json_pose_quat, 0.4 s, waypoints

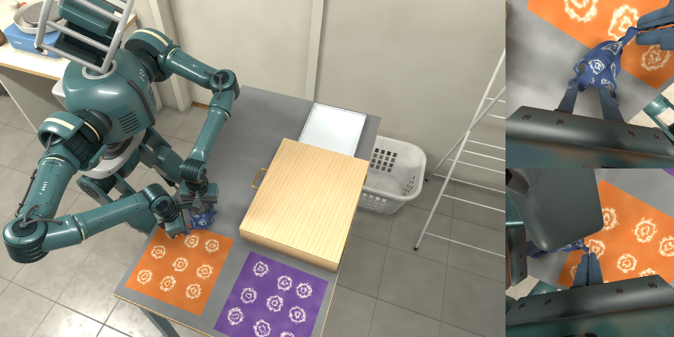R 376 -239 56, 15 13 -98, 64 -77 -1, 2. L 381 -135 26, -1 1 -100, -95 -32 0, 40. Base. Camera 827 -661 1091, -27 55 -79, 92 38 -5
{"right": {"position": [0.376, -0.239, 0.056], "rotation": [0.037, -0.935, -0.341, -0.092], "gripper": 0.002}, "left": {"position": [0.381, -0.135, 0.026], "rotation": [0.004, -0.811, 0.585, 0.006], "gripper": 0.040}, "base": [0.000, 0.000, 0.000]}

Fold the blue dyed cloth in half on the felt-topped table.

{"right": {"gripper": 0.000}, "left": {"position": [0.401, -0.130, 0.024], "rotation": [0.003, -0.811, 0.585, 0.005]}}
